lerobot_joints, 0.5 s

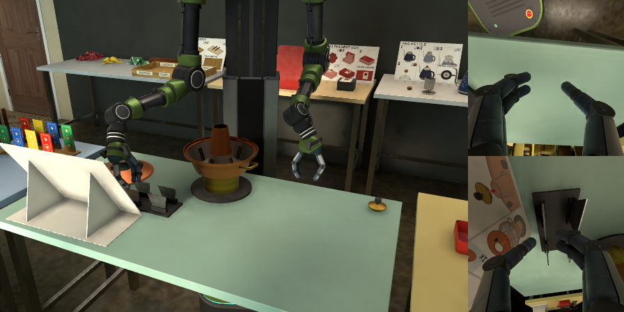R joints 37 -1 85 29 -56 158, 450 -394 101, 3 30 -95, -95 32 7, 30, tips 0 -24 145, 12 22 146, -12 23 146. L joints -18 -33 103 -45 -64 -69, 281 229 62, 21 -7 -97, 34 94 0, 48, tips 0 33 146, 12 -32 146, -12 -32 147. Torso joints 824. Base. Camera 1671 61 736, -92 -7 -40, -8 100 -1
{"right_j1.pos": 36.5, "right_j2.pos": -1.0, "right_j3.pos": 85.4, "right_j4.pos": 29.1, "right_j5.pos": -55.6, "right_j6.pos": 158.3, "right_grip.pos": 24, "right_thumb_x.pos": 0.0, "right_thumb_y.pos": -24.2, "right_thumb_z.pos": 145.4, "right_index_x.pos": 11.5, "right_index_y.pos": 22.4, "right_index_z.pos": 146.3, "right_middle_x.pos": -11.5, "right_middle_y.pos": 23.0, "right_middle_z.pos": 146.4, "left_j1.pos": -17.9, "left_j2.pos": -33.2, "left_j3.pos": 103.3, "left_j4.pos": -45.2, "left_j5.pos": -64.0, "left_j6.pos": -69.0, "left_grip.pos": 38, "left_thumb_x.pos": 0.0, "left_thumb_y.pos": 33.2, "left_thumb_z.pos": 146.0, "left_index_x.pos": 11.5, "left_index_y.pos": -31.8, "left_index_z.pos": 146.2, "left_middle_x.pos": -11.5, "left_middle_y.pos": -32.2, "left_middle_z.pos": 146.9, "t1.pos": 824.2, "forward.pos": 0.0, "left.pos": 0.0, "turn_left.pos": 0.0}

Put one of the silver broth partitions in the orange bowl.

{"right_j1.pos": 36.9, "right_j2.pos": 0.0, "right_j3.pos": 78.4, "right_j4.pos": 31.3, "right_j5.pos": -50.0, "right_j6.pos": 154.5, "right_grip.pos": 11, "right_thumb_x.pos": 0.0, "right_thumb_y.pos": -14.9, "right_thumb_z.pos": 145.4, "right_index_x.pos": 11.5, "right_index_y.pos": 15.3, "right_index_z.pos": 146.2, "right_middle_x.pos": -11.5, "right_middle_y.pos": 15.7, "right_middle_z.pos": 146.4, "left_j1.pos": -17.9, "left_j2.pos": -33.2, "left_j3.pos": 103.3, "left_j4.pos": -45.2, "left_j5.pos": -64.0, "left_j6.pos": -69.0, "left_grip.pos": 38, "left_thumb_x.pos": 0.0, "left_thumb_y.pos": 33.1, "left_thumb_z.pos": 146.0, "left_index_x.pos": 11.5, "left_index_y.pos": -31.9, "left_index_z.pos": 146.1, "left_middle_x.pos": -11.5, "left_middle_y.pos": -32.2, "left_middle_z.pos": 146.6, "t1.pos": 824.2, "forward.pos": 0.0, "left.pos": 0.0, "turn_left.pos": 0.0}
